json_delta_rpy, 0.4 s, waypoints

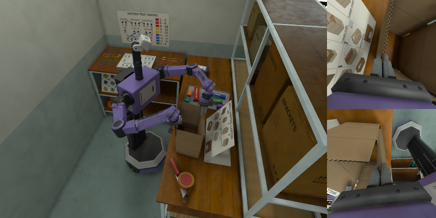R 502 -155 266, -7 35 -93, -87 -49 -11, 7. L 607 47 266, 14 -40 -90, -87 -49 8, 7. Base. Camera 927 -859 1276, -42 56 -72, 81 59 -1

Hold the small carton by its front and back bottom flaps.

{"right": {"position": {"x": -2.6, "y": -24.1, "z": -2.0}, "rotation": {"roll": 5.0, "pitch": -9.2, "yaw": 0.1}, "grip": 0.00}, "left": {"position": {"x": 5.3, "y": 26.6, "z": -2.9}, "rotation": {"roll": -6.8, "pitch": 12.2, "yaw": -0.1}, "grip": 0.00}, "base": {"forward": 0.1, "left": 0.0, "turn_left": 0.0}}
